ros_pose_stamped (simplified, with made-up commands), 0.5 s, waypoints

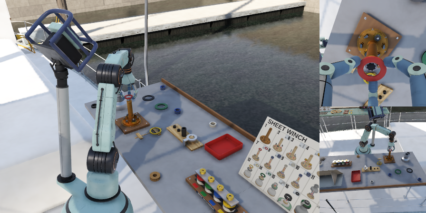R 404 249 196, -1 1 -100, 92 -38 -2, 46, tips 0 -32 147, 26 15 146, -27 16 146. Base. Camera -633 -838 941, 67 56 -49, 61 -79 -5
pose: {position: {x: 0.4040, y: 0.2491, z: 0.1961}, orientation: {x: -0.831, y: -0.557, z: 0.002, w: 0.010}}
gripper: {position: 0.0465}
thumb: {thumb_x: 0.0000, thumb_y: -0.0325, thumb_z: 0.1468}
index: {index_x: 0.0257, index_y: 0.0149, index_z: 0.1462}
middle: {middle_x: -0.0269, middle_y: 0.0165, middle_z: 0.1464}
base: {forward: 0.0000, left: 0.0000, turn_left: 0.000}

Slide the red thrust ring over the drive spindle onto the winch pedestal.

pose: {position: {x: 0.4030, y: 0.2488, z: 0.1589}, orientation: {x: -0.831, y: -0.557, z: 0.000, w: 0.006}}
gripper: {position: 0.0319}
thumb: {thumb_x: 0.0000, thumb_y: -0.0227, thumb_z: 0.1440}
index: {index_x: 0.0151, index_y: 0.0088, index_z: 0.1422}
middle: {middle_x: -0.0163, middle_y: 0.0107, middle_z: 0.1432}
base: {forward: 0.0001, left: -0.0001, turn_left: 0.000}
